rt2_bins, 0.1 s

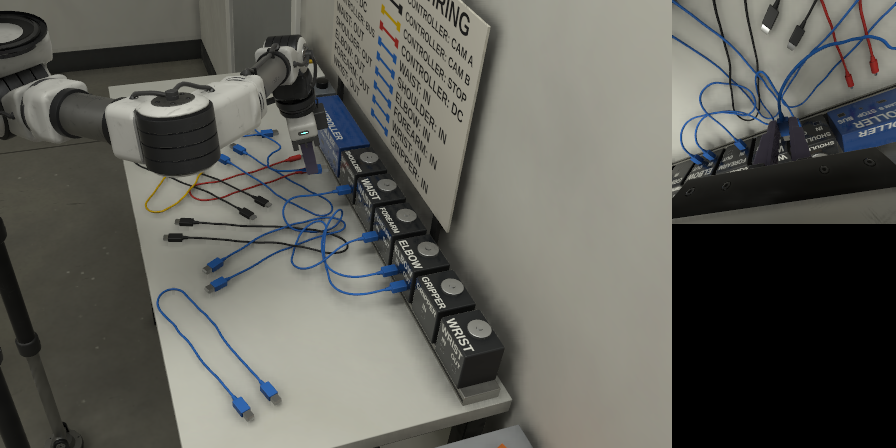R 708 -7 924, 22 -3 -98, 16 99 1, 15. Base. Camera 364 -1055 1696, 28 72 -64, 95 -31 6

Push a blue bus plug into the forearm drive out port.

0 129 110 124 126 127 133 255 128 128 128
